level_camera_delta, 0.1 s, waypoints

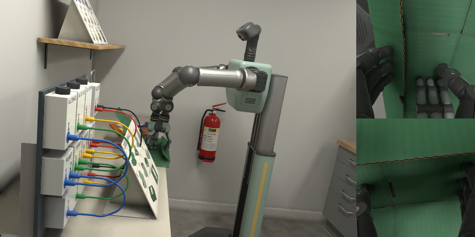R -85 584 1882, -1 100 -1, 3 -1 -100, 126, tips 0 -77 144, 23 75 146, 0 74 147, -23 74 147. L -41 549 1751, -8 100 -1, -100 -8 -5, 64, tips 0 42 145, 23 -40 147, 0 -40 147, -23 -40 146. Base. Camera 1451, 3 21 98, 99 -13 0

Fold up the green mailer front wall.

R507514503500500499493t500505502i500496502m500495501r500497501 L510490500500500502507t500506500i500498500m500497500r500496501 B500500500
